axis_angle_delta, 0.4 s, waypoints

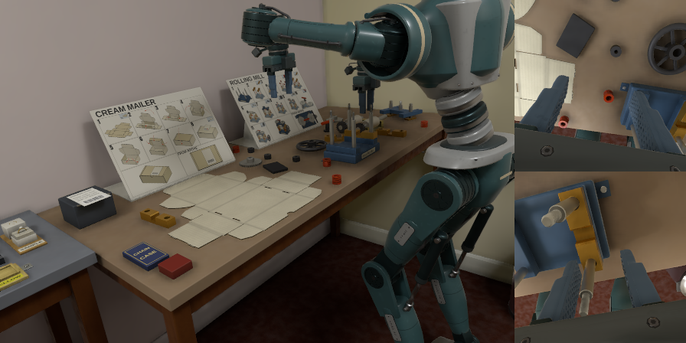R 355 -51 150, 1 1 -100, 20 -98 -1, 41. L 460 244 254, 0 0 -100, 16 -99 0, 63. Base. Camera -609 1066 471, 79 -51 -34, -57 -81 -10

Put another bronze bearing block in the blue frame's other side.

right position: 1.8 -14.4 1.2; rotation: -0.43 0.90 -0.05 0.5
left position: 1.8 -13.1 -6.3; rotation: 0.01 0.00 1.00 14.9; gripper: 4.6
base: 0.0 0.0 0.0
